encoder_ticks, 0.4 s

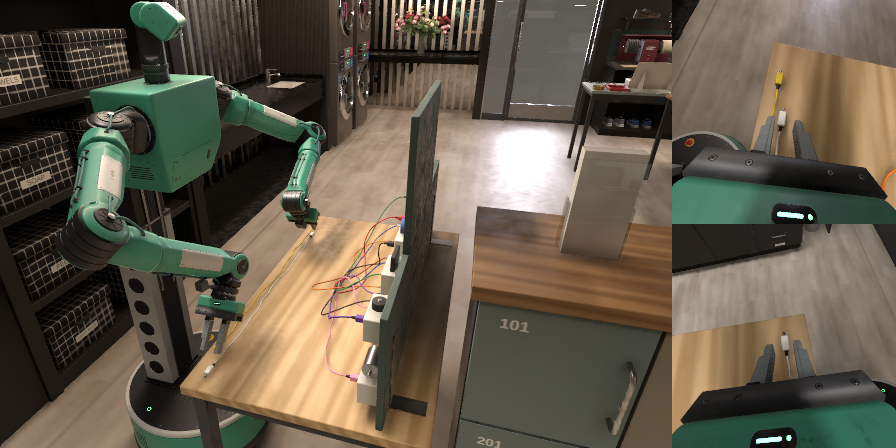R joints 72 56 -120 116 -134 95 -15, 401 -421 882, 0 -64 -77, -100 -1 1, 28. L joints 58 40 -102 113 47 -112 173, 403 281 880, 0 65 -76, 100 0 1, 27. Torso joints 779. Base. Camera 955 -1148 1649, -27 85 -45, 96 29 -1
2866,2685,686,3366,522,3129,1880,28,2705,2498,885,3337,2582,770,4012,27,779,0,0,2048

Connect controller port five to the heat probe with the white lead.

2830,2675,679,3308,502,3083,1880,28,2676,2505,870,3292,2539,818,3997,23,779,0,0,2048
